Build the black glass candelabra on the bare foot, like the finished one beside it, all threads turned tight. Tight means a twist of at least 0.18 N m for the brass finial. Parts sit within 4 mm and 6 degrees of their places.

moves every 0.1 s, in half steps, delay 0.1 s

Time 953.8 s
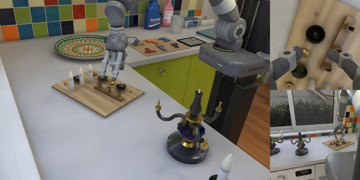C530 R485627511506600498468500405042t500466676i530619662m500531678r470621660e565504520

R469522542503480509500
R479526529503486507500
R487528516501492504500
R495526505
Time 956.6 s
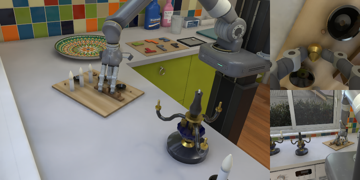C530 R478649520500600500482500402023t500475676i530610669m500521677r470610669e552515523

R500484500r500497502
R502468500i500494504m500488496r500498501
R505462495502496500500i500495503r500497502
R510462487502492500500r500498501
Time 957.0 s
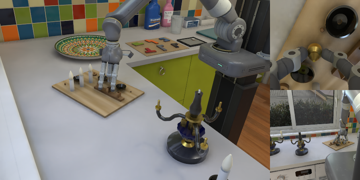C530 R478644520500600500482500402023t500475675i530604673m500521677r470605672e554513523

R518468472500484500500i500499500r500498501
R529470456500476500500i500499500
R541468443500470500500
R546462436500466500500i500497501r500498501
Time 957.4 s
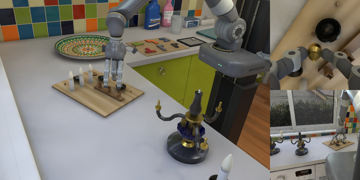C530 R483637512499600500497500400023t500475675i530601674m500521677r470602673e560508522

R549460433500464498500i500496502
R547462432500464498500e541476484
R547464432500464500500i500496502r500498501
R549462433500464500500
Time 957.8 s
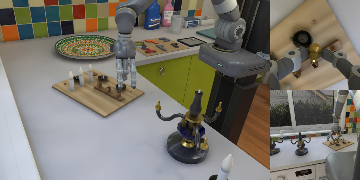C530 R493629497499600500524500403023t500475675i530597676m500521677r470601674e569501520

R548462434500464498500
R546462434500464498500
R547462432500462498500
R549462433500462500500
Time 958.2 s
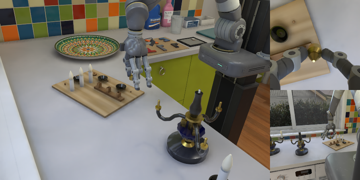C530 R504620483499600500550500414023t500475675i530595676m500521677r470600675e578496519

R549462433500464500500
R547462432500464498500
R547462432500464498500
R547462432500464500500
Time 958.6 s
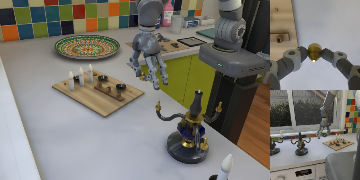C530 R515612468499600500573500432023t500475675i530595676m500521677r470600675e584494518

R547462432498464500500
R548462435498464498500
R546462434500464498500
R547462432500464500500
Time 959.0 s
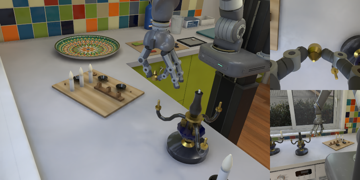C530 R525604453500600500589500455023t500475675i530595676m500521677r470600675e588492516

R549462433500464500500
R549462433500464500500
R546462434500464500500
R547464432500462498500
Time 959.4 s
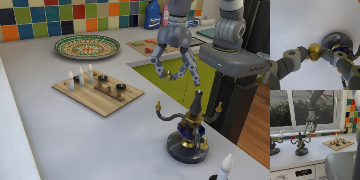C530 R536595438500600500598500481023t500475675i530595677m500521677r470600675e591492513

R547464432500464500500
R547462432498464500500
R548462436498464500500
R543466442500468500500
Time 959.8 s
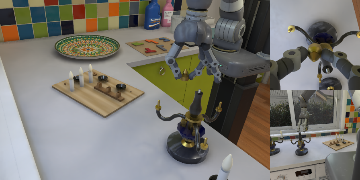C530 R546587423500600500600500510023t500475675i530595677m500521677r470600675e591494509

R536470447500472500500e504512470
R529478456500476500500e504510474
R523496471500484500500e501508482
R515510482498490500500
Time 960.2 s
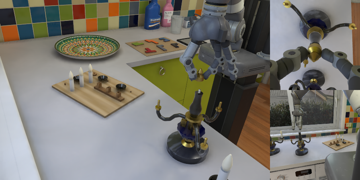C530 R554581412500600500595500530023t500475675i530595677m500521677r470600675e592496503

R506520489498494500500
R503522496
R502514500
hold
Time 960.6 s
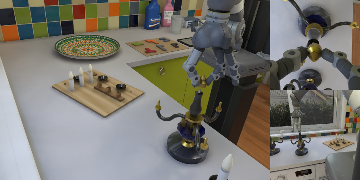C530 R556586410500600500594500533023t500475675i530595677m500521677r470600675e591497501

hold
hold
hold
R498502500
R498506500500500502500
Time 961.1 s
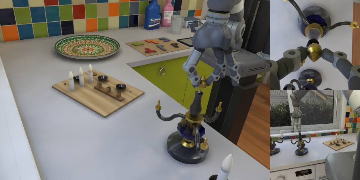C530 R556586410500600499594500533023t500475675i530595677m500521677r470600675e591497501

R498510500
R498508502498498502500
R498508502
R500508502500500502500
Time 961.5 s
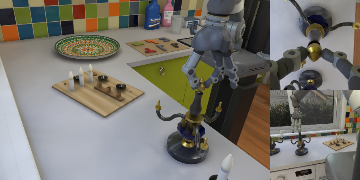C530 R555588410499600498594502534023t500475675i530595677m500521677r470600675e591497501

R500508500
R500508498
R500508500
R500508502
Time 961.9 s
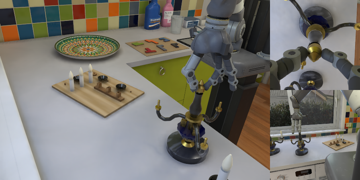C530 R555590410498600499594502534023t500475675i530595677m500521677r470600675e591497500

hold
hold
R500500500500520500500
R500500500500544500500
